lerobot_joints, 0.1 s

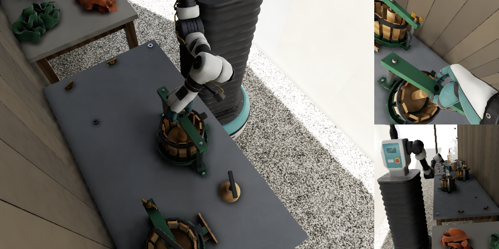R joints 24 6 88 -31 -101 68, 482 -373 223, -1 0 -100, 18 -98 0, 28, tips 15 26 124, 24 69 125, 6 69 125, -10 43 56, -22 42 51. Torso joints 459. Base. Camera 976 -535 1104, -45 17 -87, 36 93 -1
{"j1.pos": 23.7, "j2.pos": 6.0, "j3.pos": 87.9, "j4.pos": -31.5, "j5.pos": -101.3, "j6.pos": 68.0, "grip.pos": 29, "thumb_x.pos": 14.7, "thumb_y.pos": 25.6, "thumb_z.pos": 124.0, "index_x.pos": 23.5, "index_y.pos": 68.7, "index_z.pos": 125.0, "middle_x.pos": 5.9, "middle_y.pos": 68.9, "middle_z.pos": 124.9, "ring_x.pos": -10.0, "ring_y.pos": 42.9, "ring_z.pos": 56.0, "little_x.pos": -21.8, "little_y.pos": 41.7, "little_z.pos": 51.0, "t1.pos": 458.8, "forward.pos": 0.0, "left.pos": 0.0, "turn_left.pos": 0.0}

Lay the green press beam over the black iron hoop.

{"j1.pos": 23.1, "j2.pos": 5.8, "j3.pos": 86.9, "j4.pos": -31.5, "j5.pos": -100.0, "j6.pos": 68.9, "grip.pos": 14, "thumb_x.pos": 17.5, "thumb_y.pos": 53.7, "thumb_z.pos": 114.1, "index_x.pos": 22.0, "index_y.pos": 54.0, "index_z.pos": 120.5, "middle_x.pos": 5.4, "middle_y.pos": 55.9, "middle_z.pos": 119.9, "ring_x.pos": -10.1, "ring_y.pos": 43.1, "ring_z.pos": 55.8, "little_x.pos": -21.2, "little_y.pos": 41.0, "little_z.pos": 50.9, "t1.pos": 458.9, "forward.pos": -0.2, "left.pos": -0.2, "turn_left.pos": 0.0}
